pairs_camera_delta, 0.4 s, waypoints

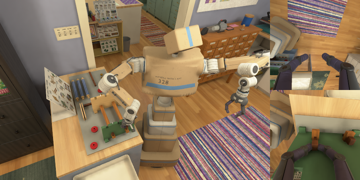R -62 266 1182, -14 50 85, -90 29 -33, 9, tips 0 -14 145, 0 12 146. L 623 150 1024, -3 83 55, 60 46 -66, 34, tips 0 26 146, 0 -25 147. Base. Camera 1116, 3 -73 -69

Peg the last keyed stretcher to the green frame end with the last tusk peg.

R: position x=+0 y=+7 z=+7 rotation rx=+0.0 ry=+0.4 rz=+0.6 grip=-9 thumb thumb_x=+0 thumb_y=+27 thumb_z=-15 index index_x=+0 index_y=-40 index_z=-27 | L: position x=+0 y=+0 z=-1 rotation rx=+0.2 ry=-0.1 rz=+0.7 index index_x=+0 index_y=+0 index_z=+0 | base forward=+1 left=+0 turn_left=+0.1
